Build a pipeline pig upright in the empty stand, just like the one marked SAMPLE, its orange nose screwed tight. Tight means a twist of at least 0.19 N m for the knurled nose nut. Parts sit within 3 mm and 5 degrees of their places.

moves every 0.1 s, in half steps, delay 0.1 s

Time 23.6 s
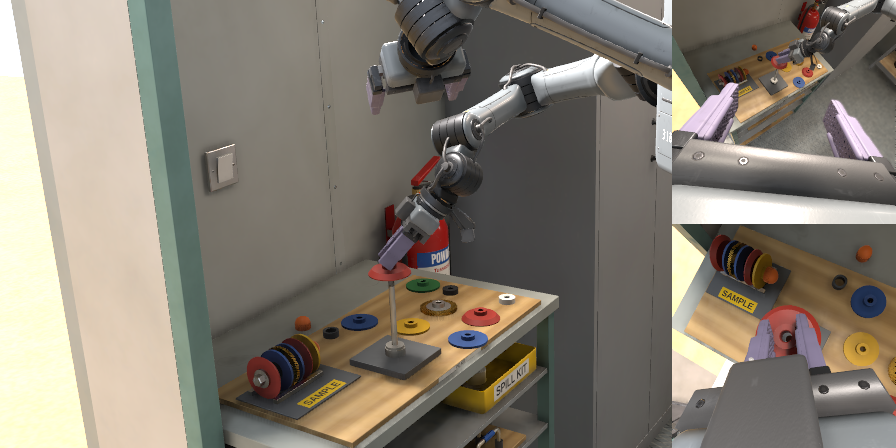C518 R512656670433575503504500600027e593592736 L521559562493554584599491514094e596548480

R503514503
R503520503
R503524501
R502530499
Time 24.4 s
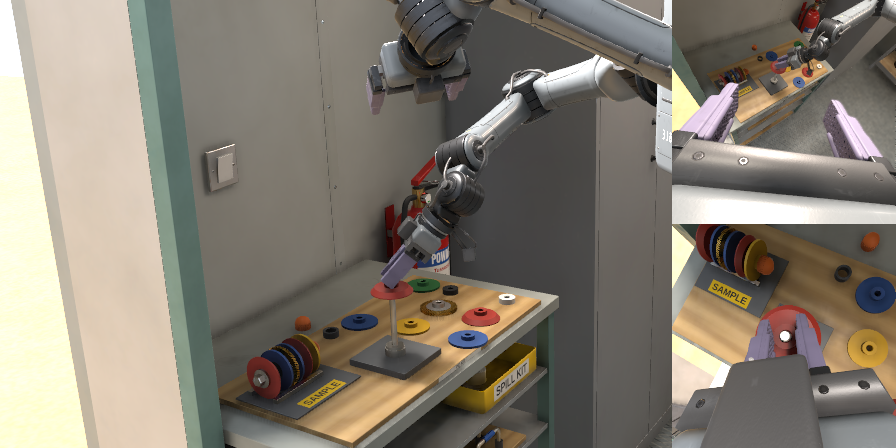C518 R512669670434575503504500600027e595597736 L521559562493554584599491514094e596548480

R500572500e499522492
R502570499e496522489
R500564500e496524489
R502556499e496524487
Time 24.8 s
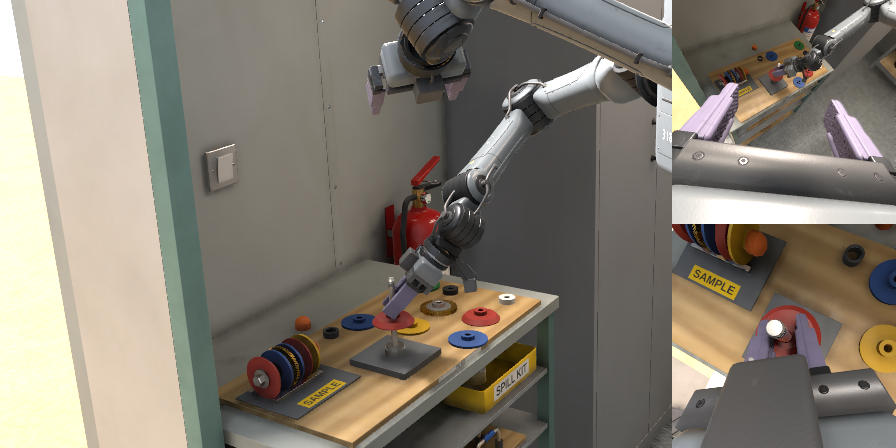C518 R512685670433575503504500600027e594602733 L521559562493554584599491514094e596548480

R500542500e497518491
R500526500
R500512500
hold
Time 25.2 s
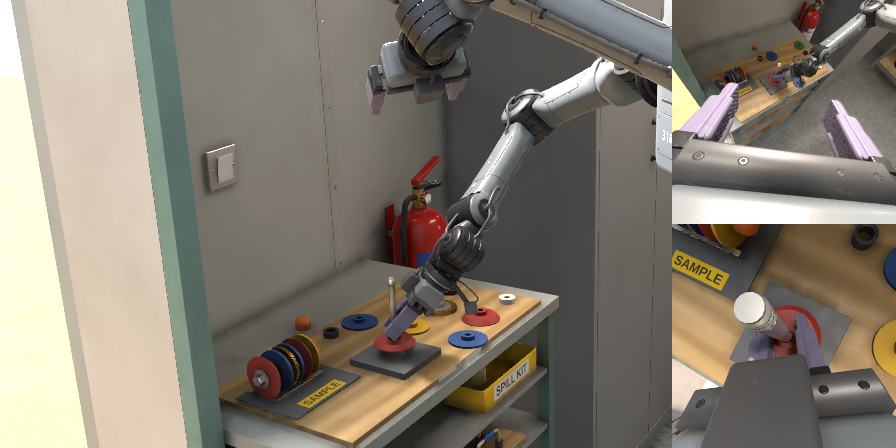C518 R512693670433574503504500600027e594605732 L521559562493554584599491514094e596548480

hold
R500500500500500500529
hold
hold
hold
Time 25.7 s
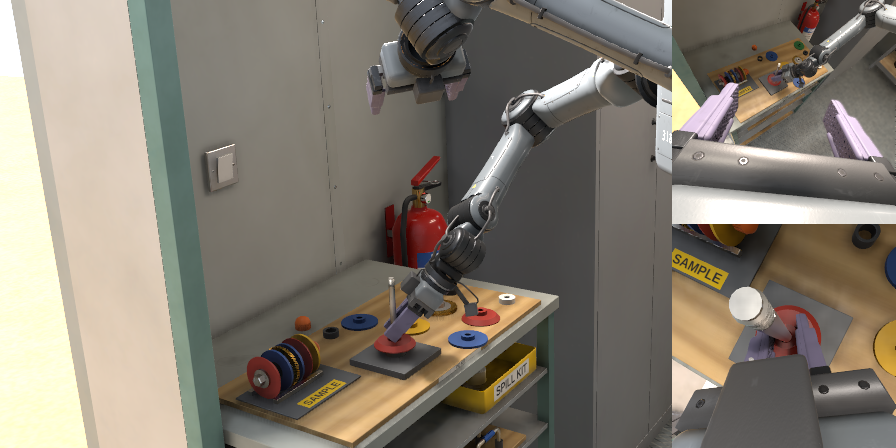C518 R512693670433574503504500600041e594605732 L521559562493554584599491514094e596548480

hold
hold
R503498501
R517492501
R536486501
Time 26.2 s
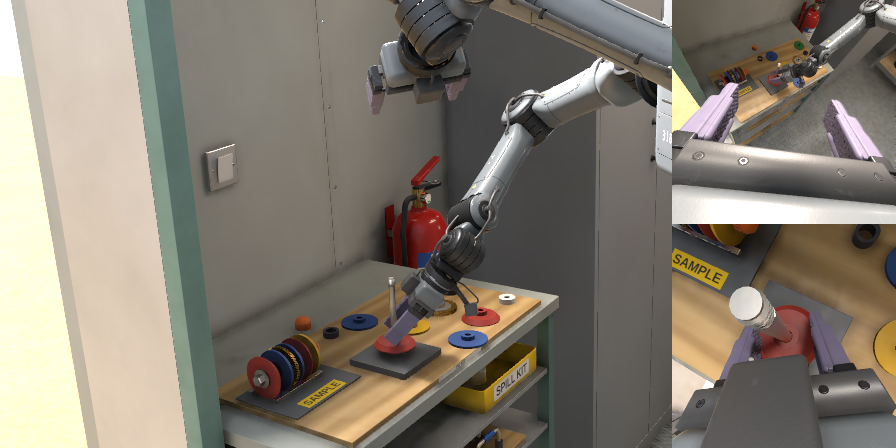C518 R513693670433574503504500600056e594605733 L521559562493554584599491514094e596548480

R553482514500504500500
R561482532500510500500
R555492560500516500500
R541502581500522500500
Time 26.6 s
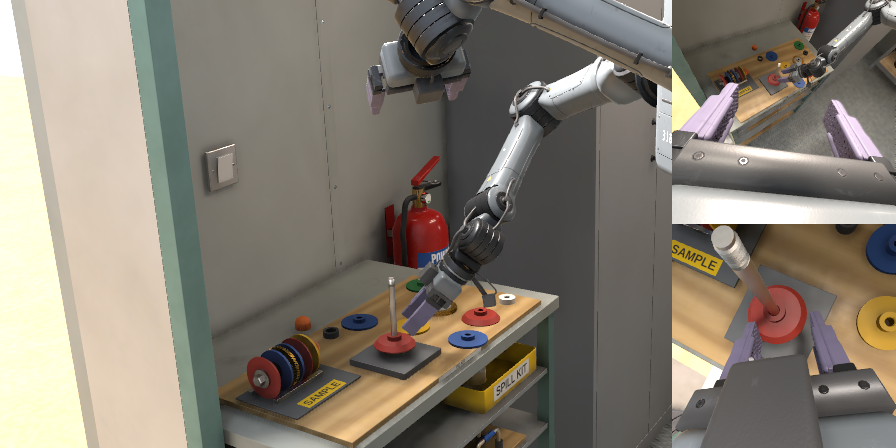C518 R525689675434575506509500600056e602599739 L521559562493554584599491514094e596548480

R535508594500526500500
R534510596500526500500
R536510596500526500500
R534510596500528500500
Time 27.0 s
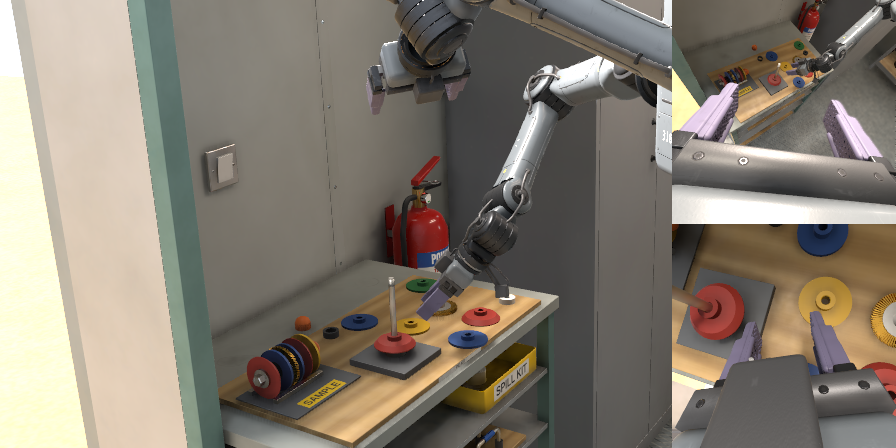C518 R533691696436575519528500596056e610592744 L521559562493554584599491514094e596548480

R534510596500528500500
R536510596500526500500
R536510596499526498500
R535510594499526498500
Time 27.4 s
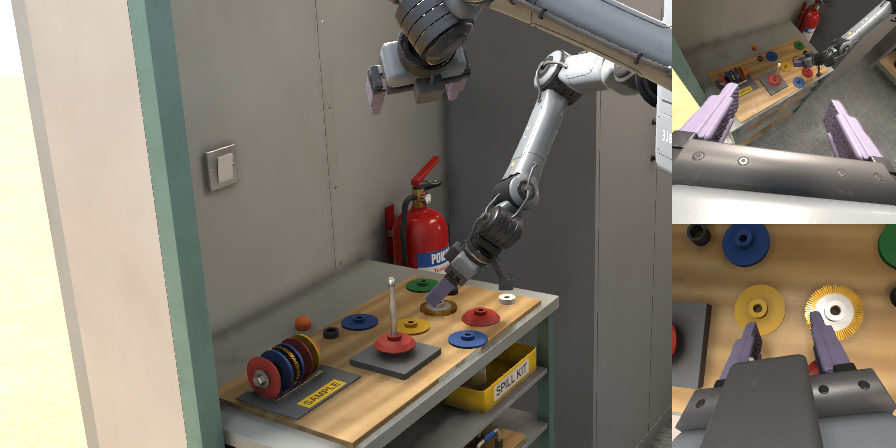C518 R541693718442575531547500588056e615585747 L521559562493554584599491514094e596548480

R535510594500526500500
R537512593500526500500
R533510588500524500500
R529508577499522498500
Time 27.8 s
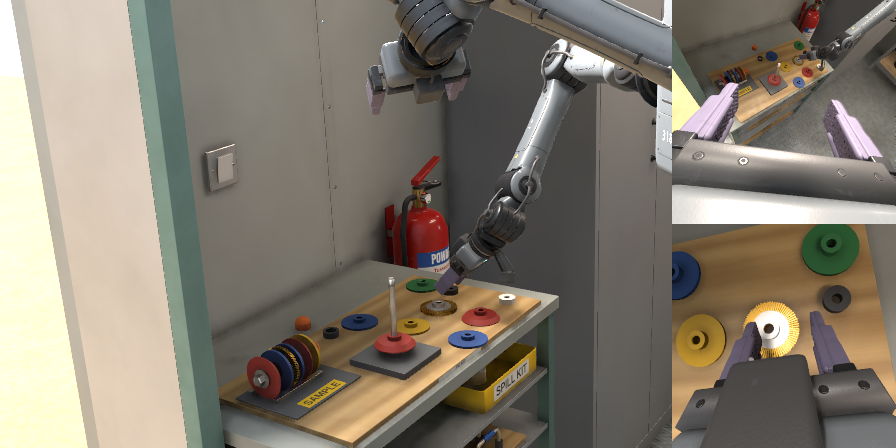C518 R548696738449575542564500577056e618580748 L521559562493554584599491514094e596548480

R523506558499518498500
R515504539500512500500
R509502520
R504500507
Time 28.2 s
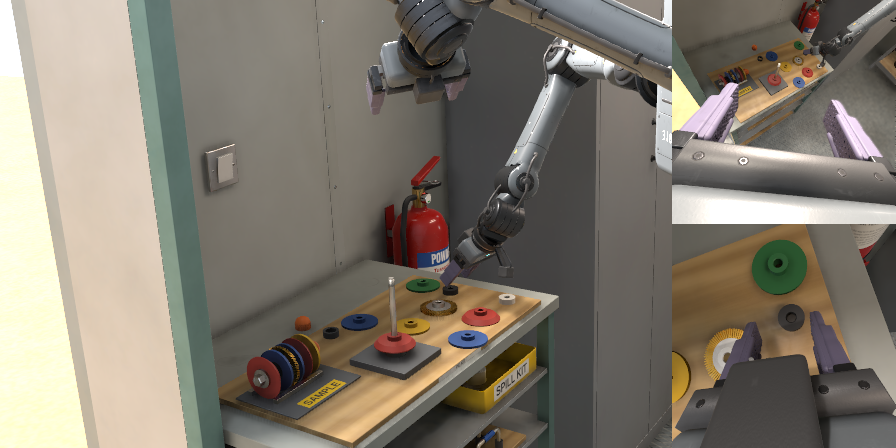C518 R553697750454575547572500569056e619578749 L521559562493554584599491514094e596548480

R500500500
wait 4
R499500498
hold
hold
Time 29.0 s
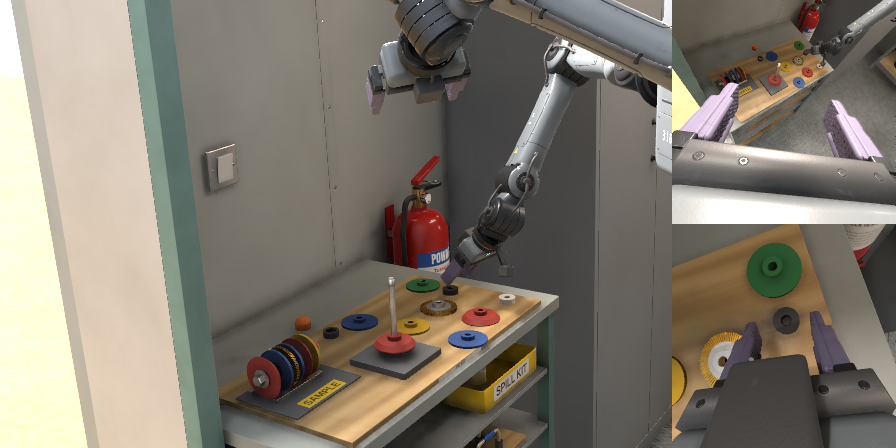C518 R553697750454576547572500569056e619578749 L521559562493554584599491514094e596548480

hold
R489518512
R480534523
R482536521
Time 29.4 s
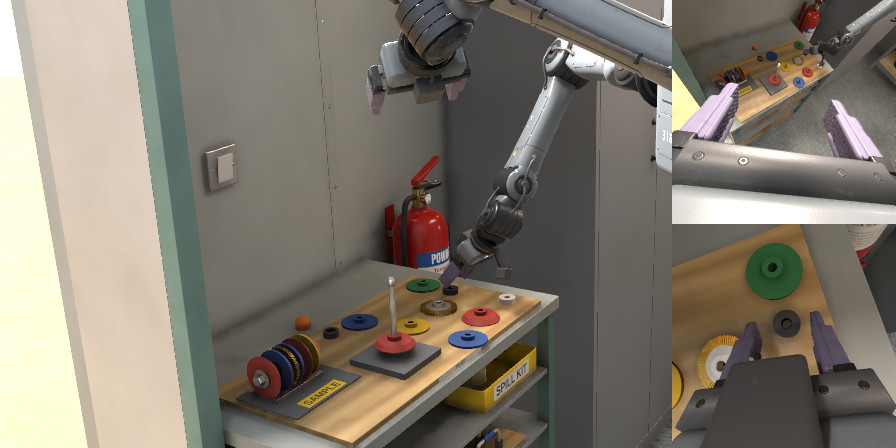C518 R551701753454576547572500569056e618582748 L521559562493554584599491514094e596548480

R488532514
R494520506
hold
hold
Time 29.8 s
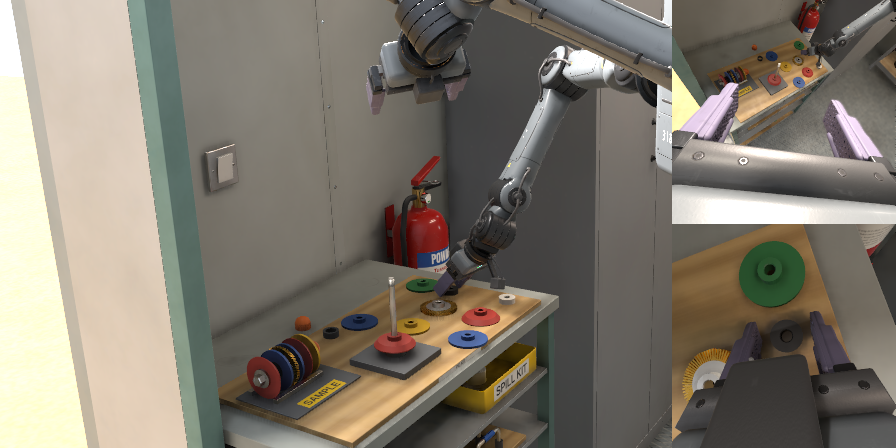C518 R549705754454576547572500569056e616586747 L521559562493554584599491514094e596548480

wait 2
R500500500500500500460
R500500500500500500460
R500500500500500500460
hold
R500500500500500500460
R500500500500500500465
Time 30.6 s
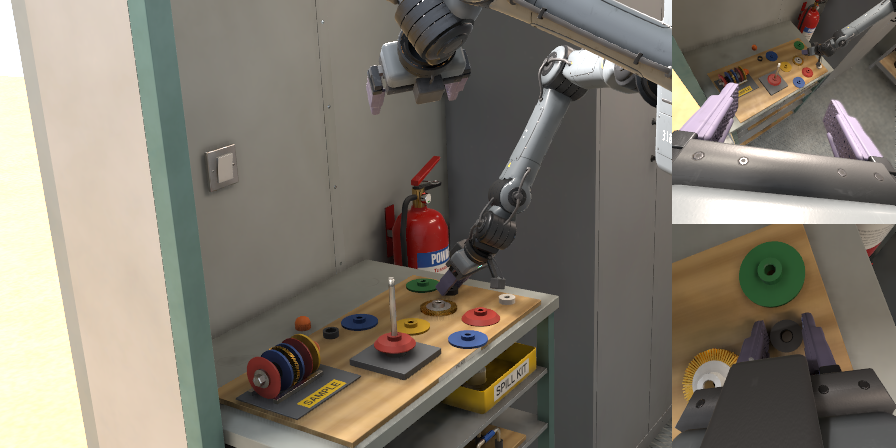C518 R549705754454576547572500569035e616586747 L521559562493554584599491514094e596548480

hold
hold
R500490500
R500470500
R499446498500496500500
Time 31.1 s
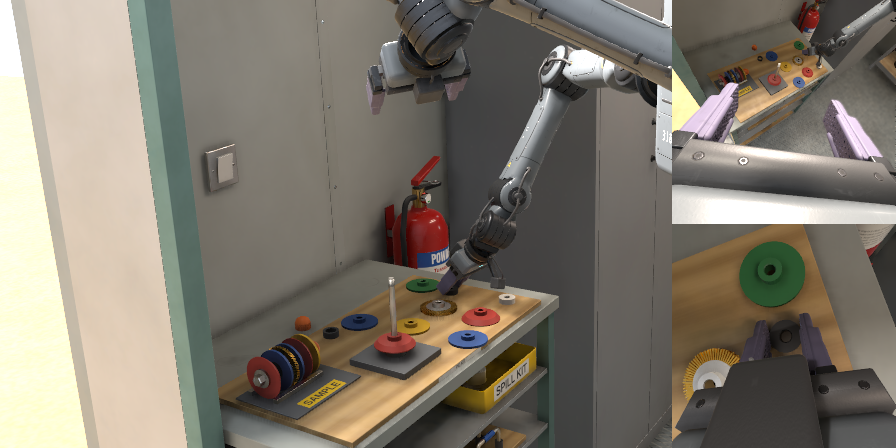C518 R549703754454575547572500569034e617583748 L521559562493554584599491514094e596548480

R497424497500494500500
R494412489500492500500
R489410478500488500500e532438508
R481414462500484500500e535450503
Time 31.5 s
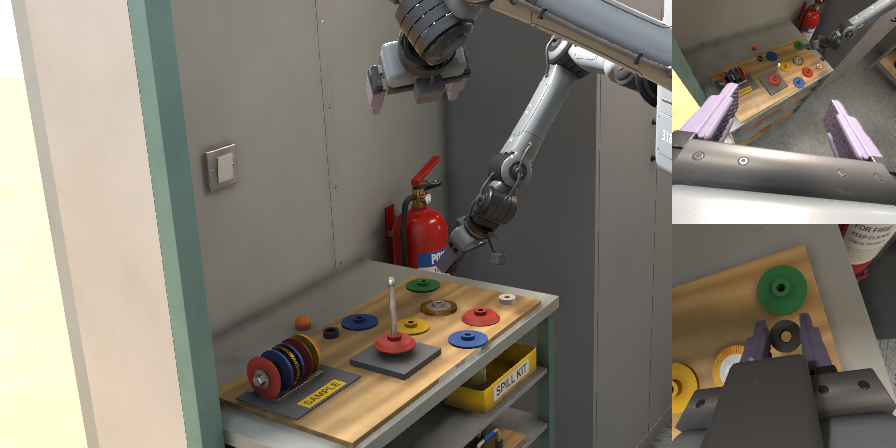C518 R548686752452575545568500573034e623569750 L521559562493554584599491514094e596548480

R474422446500482500500
R469436430500478500500
R464450421500476500500
R462462416500476500500
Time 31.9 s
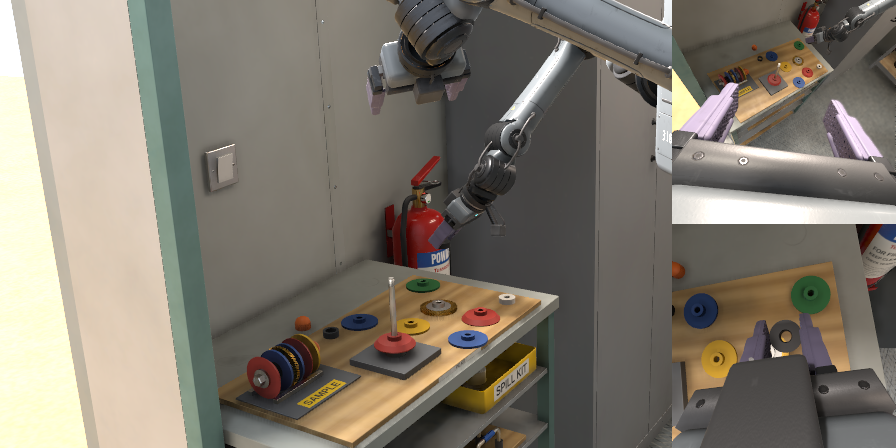C518 R542670739446575537556500583034e627564750 L521559562493554584599491514094e596548480

R458470411500476500500
R457476409500476500500
R459476408500476500500
R459476408500474500500
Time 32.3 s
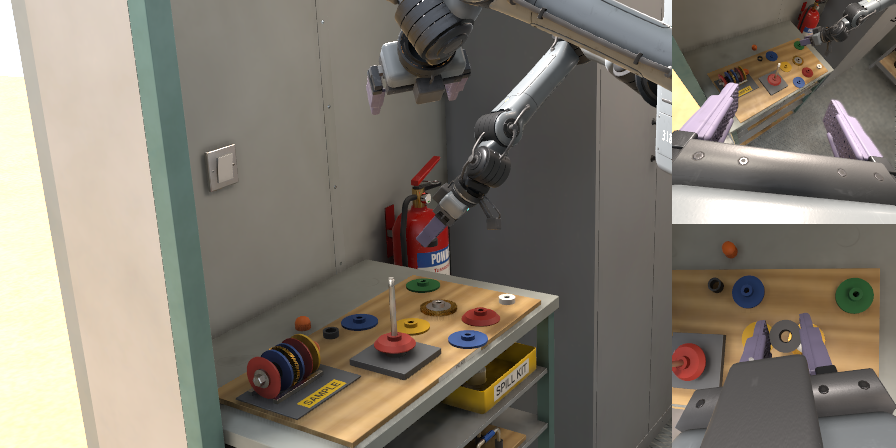C518 R533664719440575526540500592034e621570749 L521559562493554584599491514094e596548480

R459476408500474500500
R461478408498476501500
R461482408498478501500
R459488406500480500500
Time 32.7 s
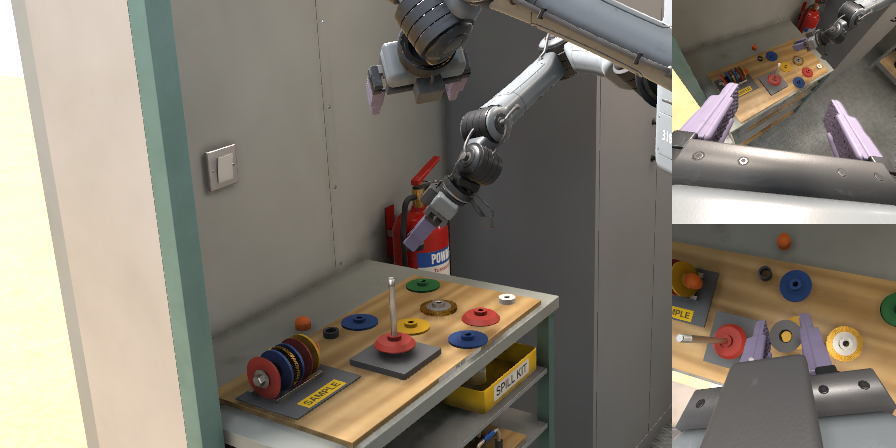C518 R525658699436575514522500598034e612579747 L521559562493554584599491514094e596548480

R459494406500480500500
R462500411500484500500e436548466
R466506421500488500500e439544463
R472508433500490500500e451536466
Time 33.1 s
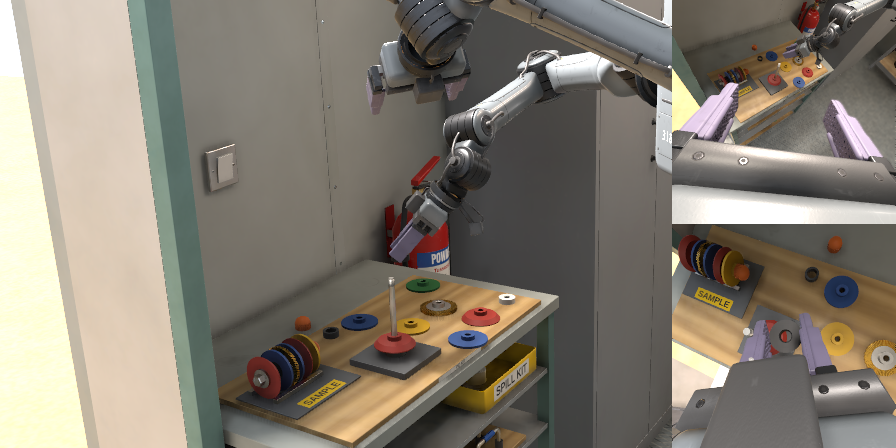C518 R516658679434575505508500600034e598590740 L521559562493554584599491514094e596548480

R480510452500494500500e464524474
R489506472
R494502489500498500500
hold
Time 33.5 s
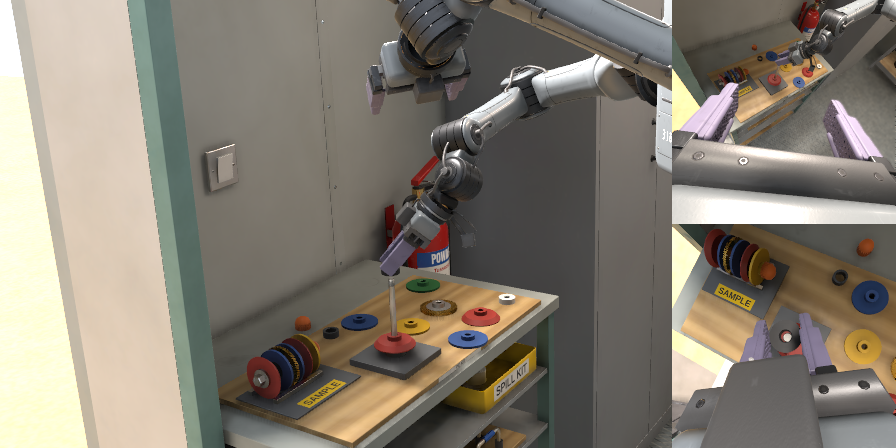C518 R512659669434575503504500600034e593593736 L521559562493554584599491514094e596548480

hold
hold
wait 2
R501500502
hold
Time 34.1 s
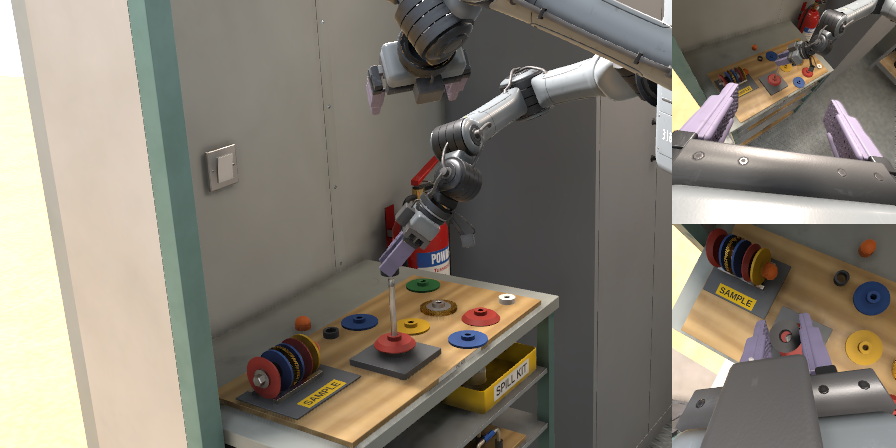C518 R512659670434575502504500600034e593593736 L521559562493554584599491514094e596548480

hold
hold
R503510501
R503520503
R503526503
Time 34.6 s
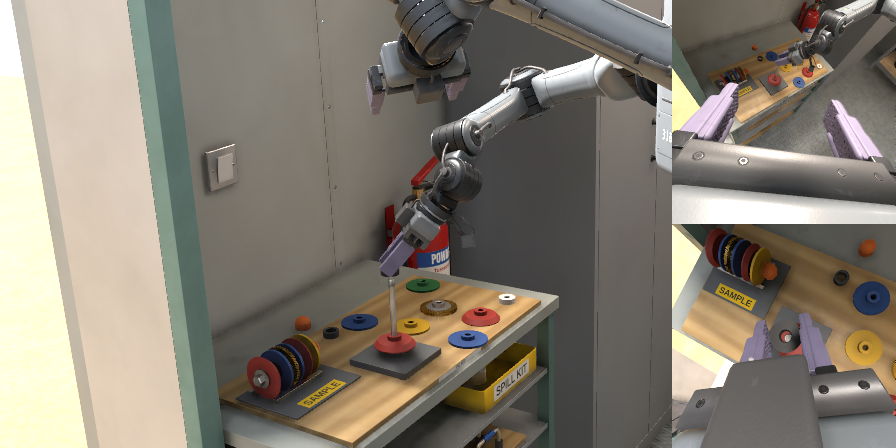C518 R512661670435576502504500600034e594594736 L521559562493554584599491514094e596548480

R501528502
R500540500
R499554498
R502566499
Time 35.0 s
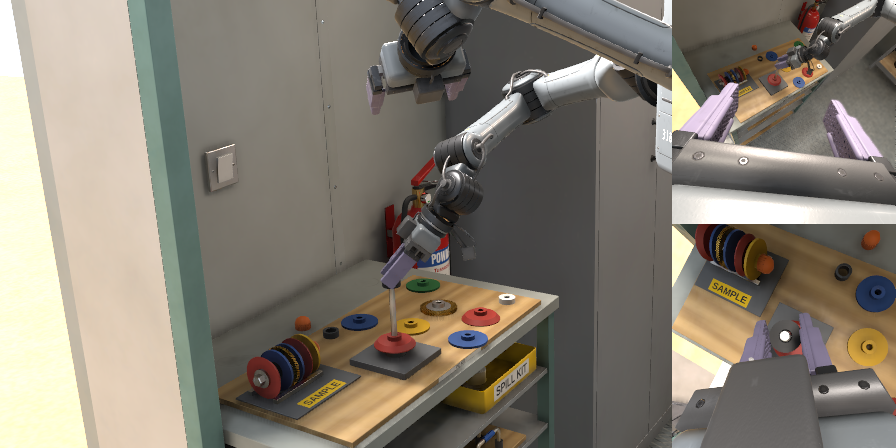C518 R512669670435576502504500600034e595597736 L521559562493554584599491514094e596548480

R502570499
R500570500
R500566500e494522487
R502552499
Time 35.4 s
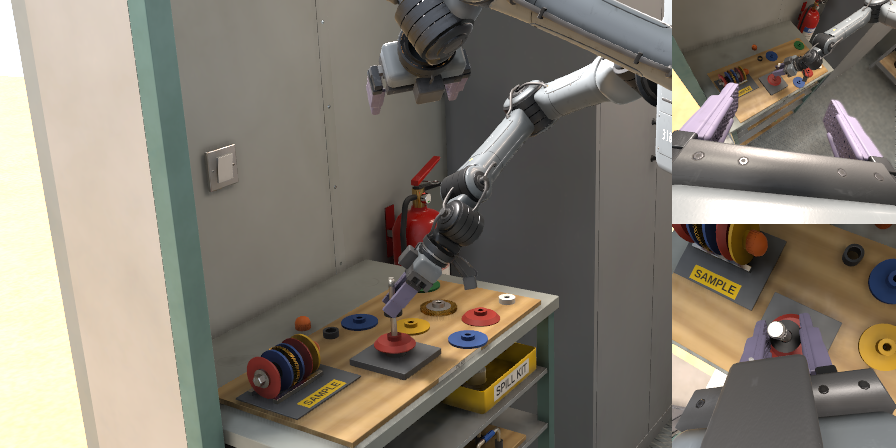C518 R512684670435576502504500600034e595602734 L521559562493554584599491514094e596548480

R500536500
R500520500
hold
hold
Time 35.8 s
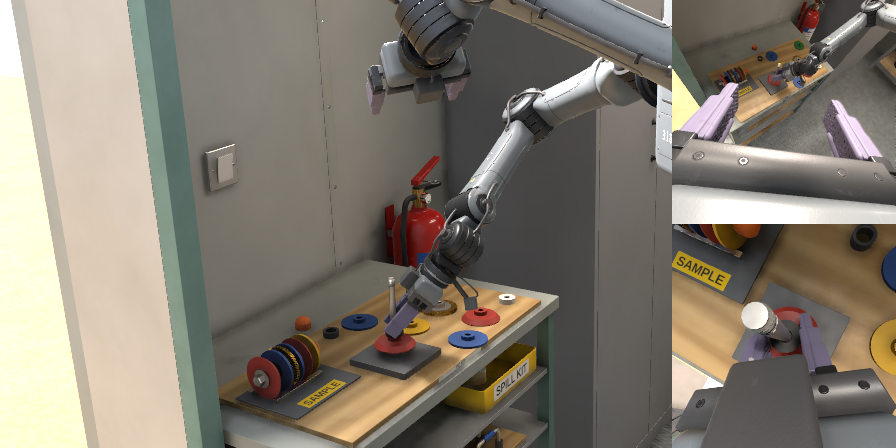C518 R512691670434575502504500600034e594605732 L521559562493554584599491514094e596548480

R500498500500500500514
hold
R500500500
hold
hold
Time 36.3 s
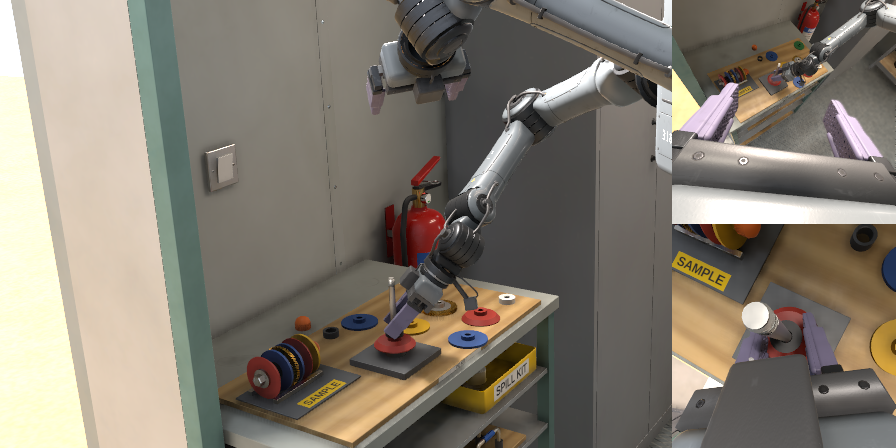C518 R512691670434575502504500600048e594604732 L521559562493554584599491514094e596548480

hold
R502498499
R519492500
R539484502
R554480518500504500500
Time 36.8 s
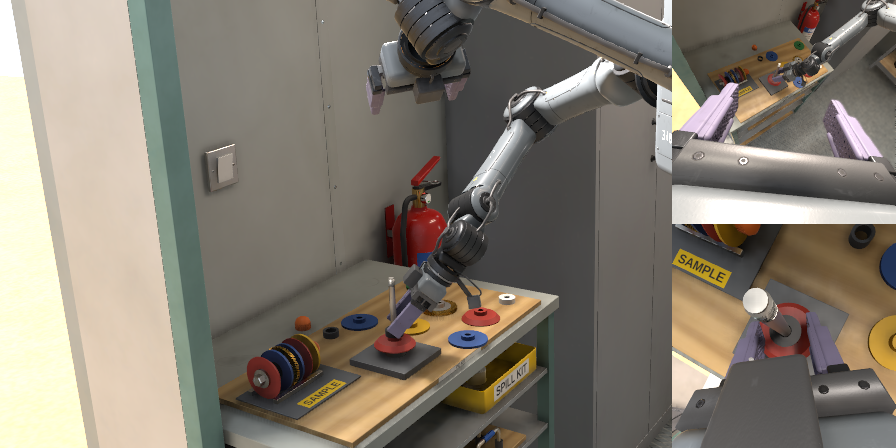C518 R517689670434575502504500600048e596603734 L521559562493554584599491514094e596548480

R557478540500506500500
R549486566500510500500
R535494587501512502500
R519502597501514502500
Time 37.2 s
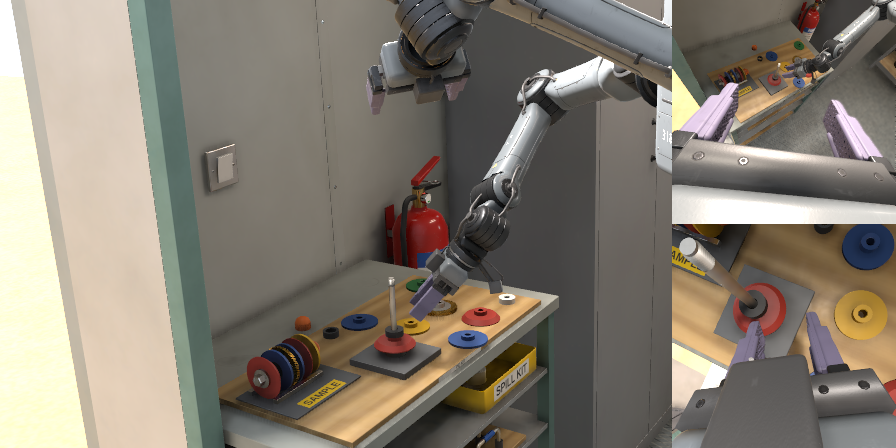C518 R527686684434575507511500599048e606594742 L521559562493554584599491514094e596548480

R503508600500516500500
R476512592500518500500
R454518583501518502500
R433524566501516502500e475516487
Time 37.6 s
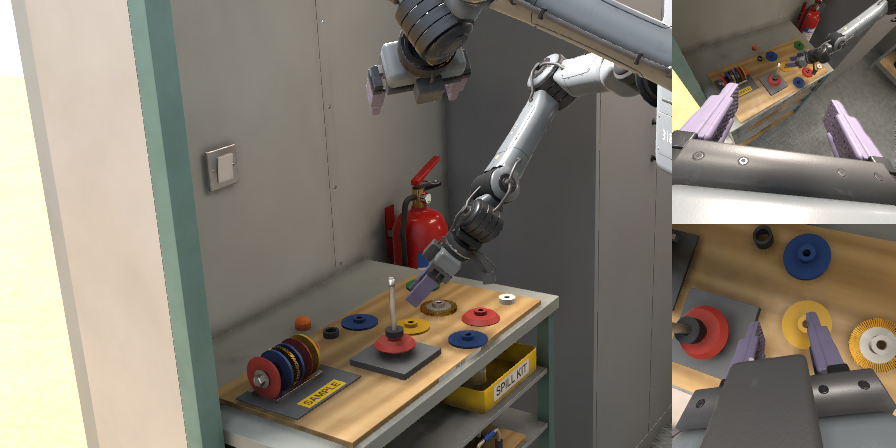C518 R523689705435574516524500597048e609590744 L521559562493554584599491515094e596548480

R425526554500514500500
R421522543500514500500
R431522533500512500500
R446518522501508502500
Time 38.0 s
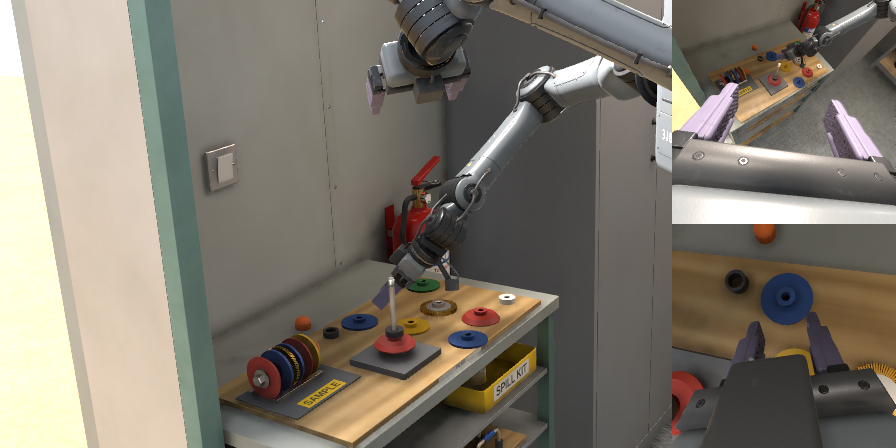C518 R506694715437574522534500594048e601597739 L521559562493554584599491514094e596548480

R463510516503506501500
R484506508
R496502501
hold
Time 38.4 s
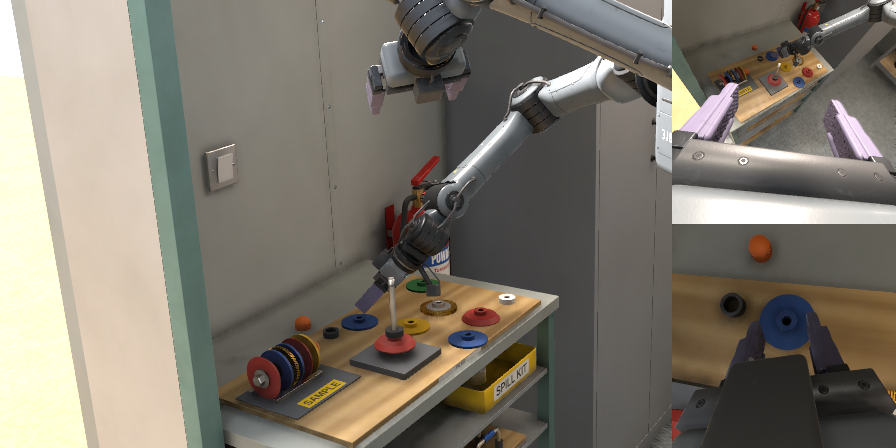C518 R501696717437574525536500593048e598600737 L521559562493554584599491514094e596548480

hold
R485516507
R470532512
R472536509
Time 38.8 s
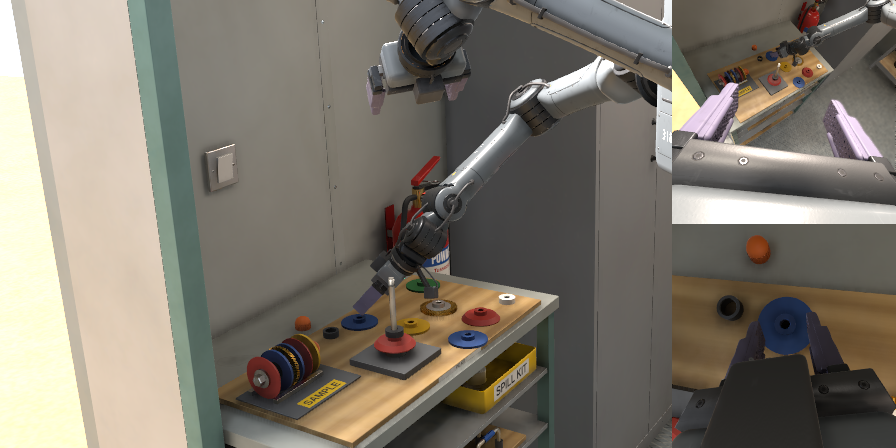C518 R498699718437574525536500593048e596602735 L521559562493554584599491514094e596548480

R484532508
R493518504
R498506501
hold
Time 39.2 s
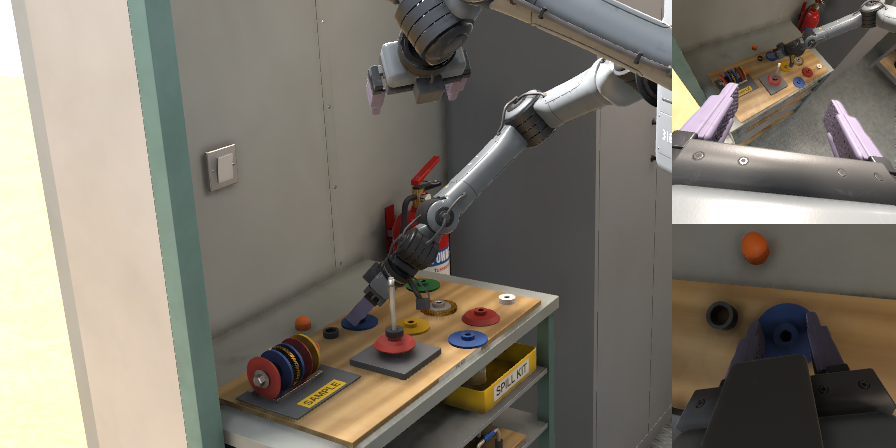C518 R496704719437574525536500593048e595605732 L521559562493554584599491514094e596548480

hold
R500500500500500500460
R500500500500500500460
R500500500500500500460
hold
R500500500500500500460
R500500500500500500471
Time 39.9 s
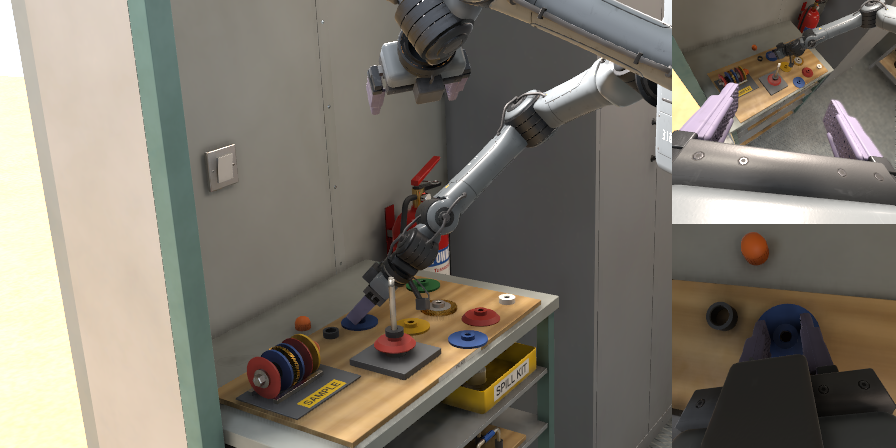C518 R496704719437574525536500593027e595605732 L521559562493554584599491514094e596548480

R500496500
R500480500
R500458500e506472517
R499434498500498500500e510458524
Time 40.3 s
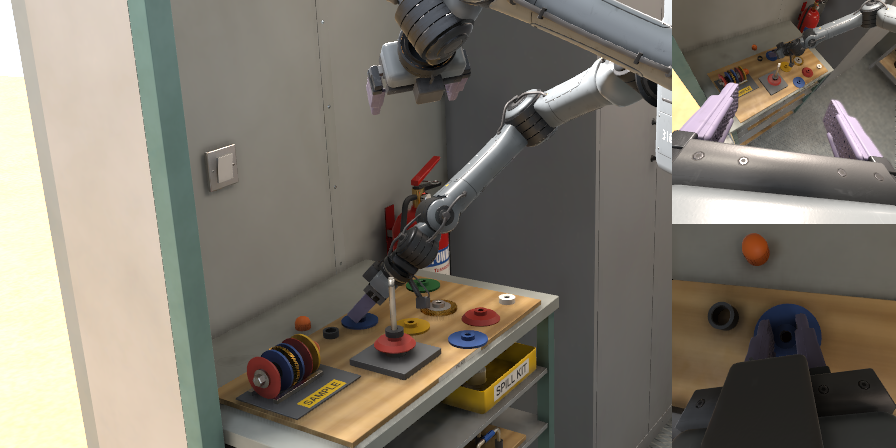C518 R496701719437574525536500593027e595603734 L521559562493554584599491514094e596548480

R501416496500496500500
R503410489500494500500
R504406480500492500500
R508410468500490500500
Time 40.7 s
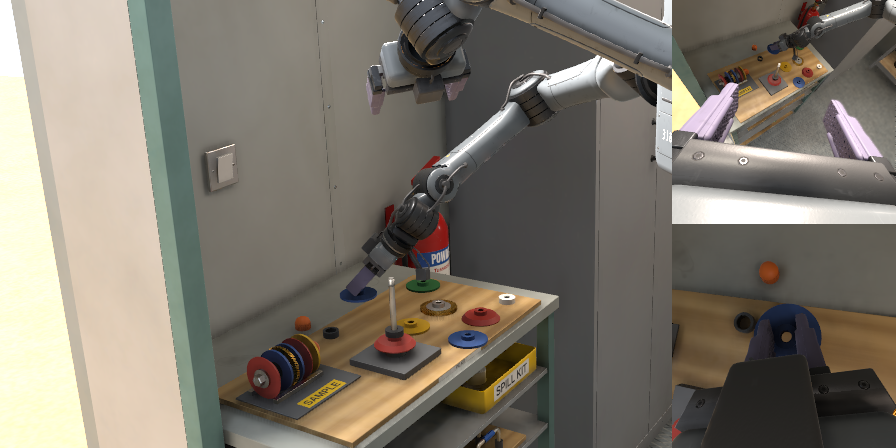C518 R496682717436574522533500595027e599593740 L521559562493554584599491514094e596548480

R513414456500486500500
R520426439499484498500
R522438427500482500500
R524452419500480500500
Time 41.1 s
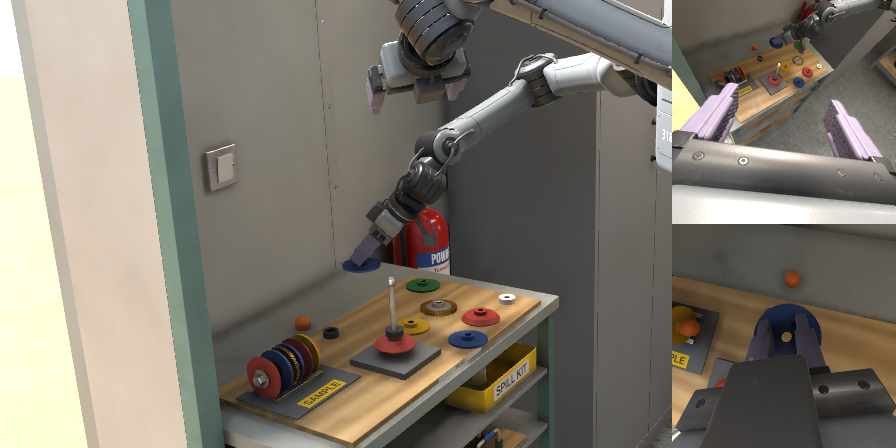C518 R500664706434574515522500598027e602586743 L521559562493554584599491514094e596548480

R528462413500480500500
R528472407500482500500e483502493
R530486406500486500500e472508486
R526496413500490500500
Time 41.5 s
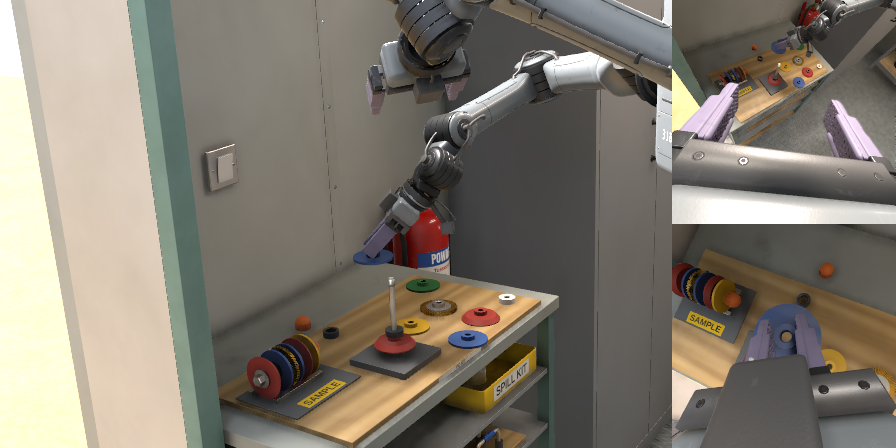C518 R506657686433574506508499600027e599587741 L521559562493554584599491514094e596548480

R526504424500494500500
R519508443500496500500
R513508462
R506504481499498498500
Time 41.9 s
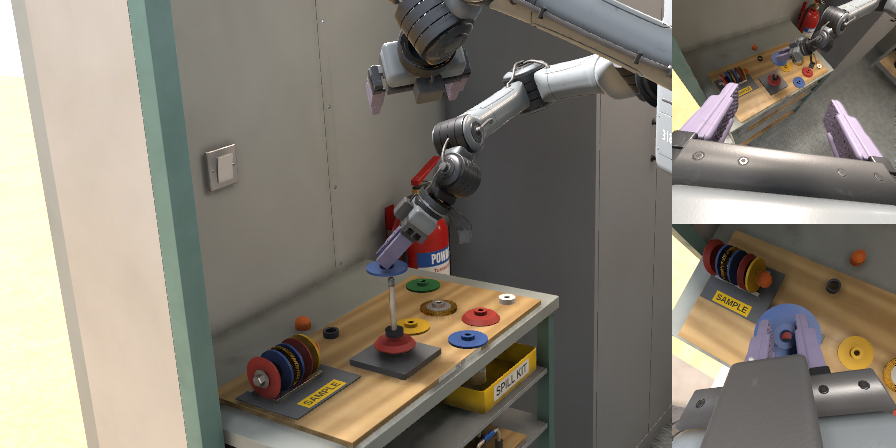C518 R511657671432573503504499600027e593591737 L521559562493554584599491514094e596548480

hold
hold
R500500500
R500502500
R503510501
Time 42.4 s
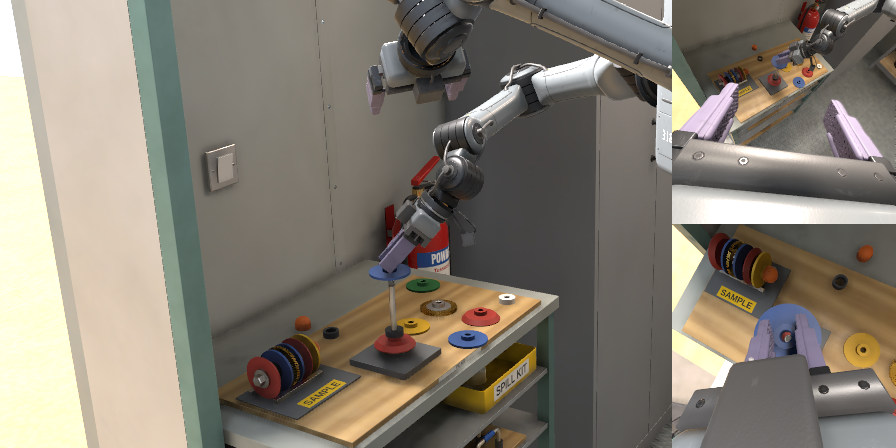C518 R512658670433574502503499600027e593592737 L521559562493554584599491514094e596548480

R503518501
R503524501
R502526499
R502534499
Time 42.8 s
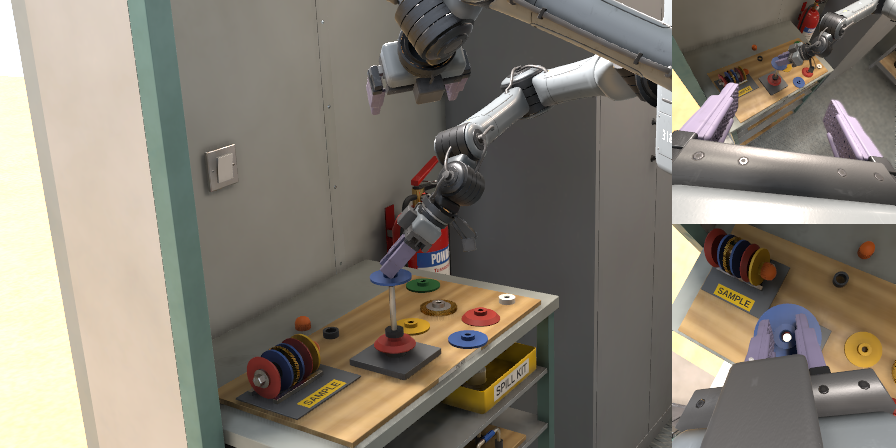C518 R512662670433574503503499600027e594593737 L521559562493554584599491514094e596548480

R500544500
R500558500
R500566500
R500566500
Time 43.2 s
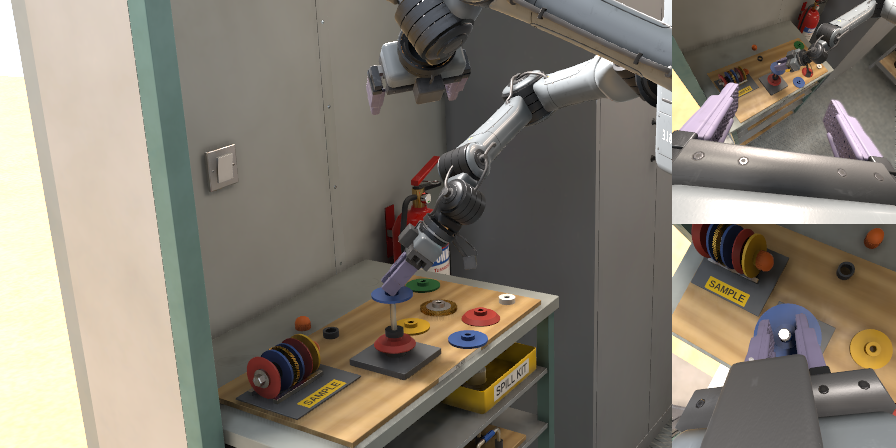C518 R512673670433574503503499600027e595598736 L521559562493554584599491514094e596548480

R500560500e496520489
R500548500e495514491
R500532500
R502518499
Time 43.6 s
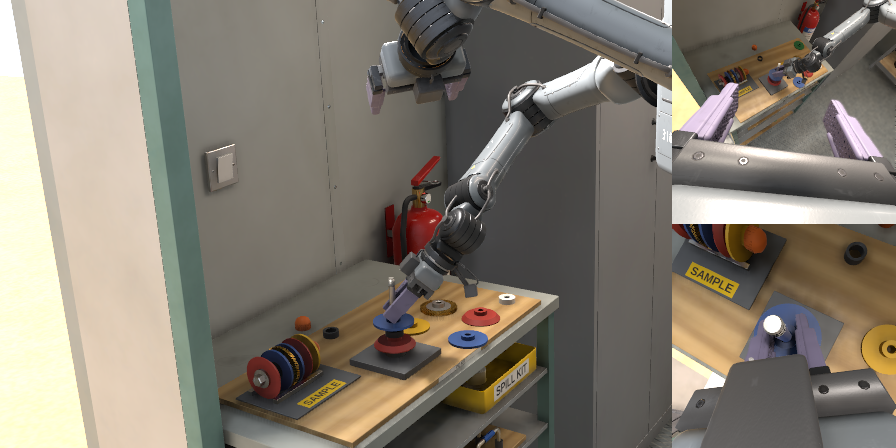C518 R512685670433574502503499600027e594602734 L521559562493554584599491514094e596548480

hold
hold
R500500500500500500521
hold
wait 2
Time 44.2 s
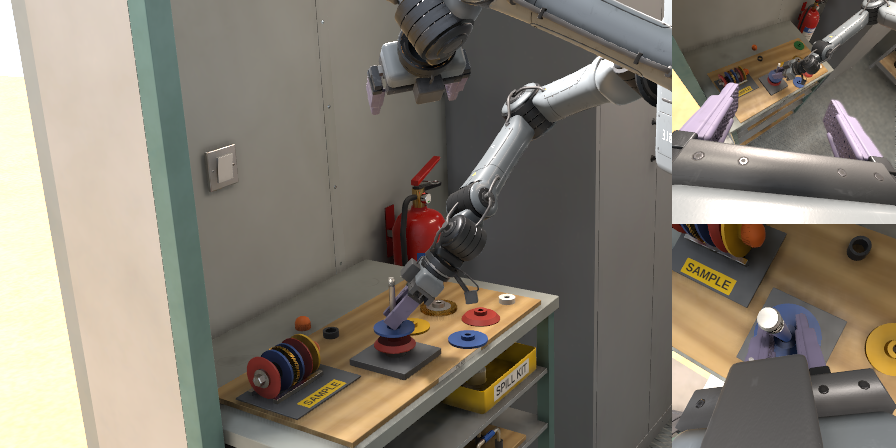C518 R512687670433574502503499600027e594602734 L521559562493554584599491514094e596548480

hold
hold
R503498501
R519492500
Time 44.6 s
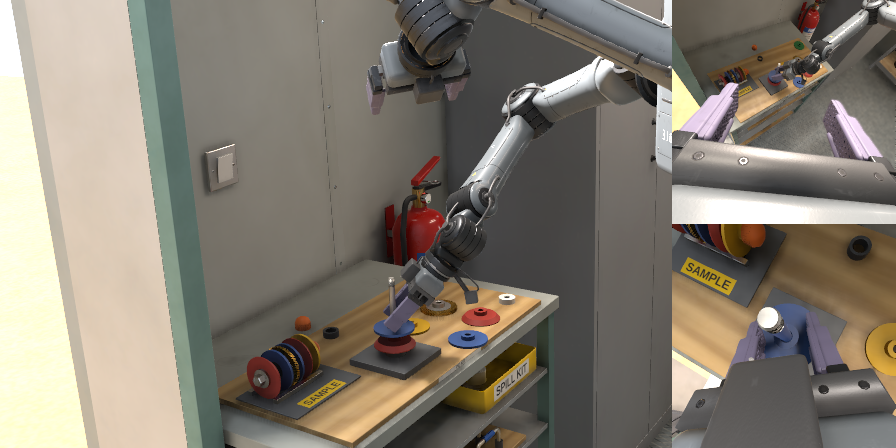C518 R512687670433574502503499600048e594602734 L521559562493554584599491514094e596548480

R537484503500502500500
R554484516500506500500
R560486535500510500500
R555500560499516498500
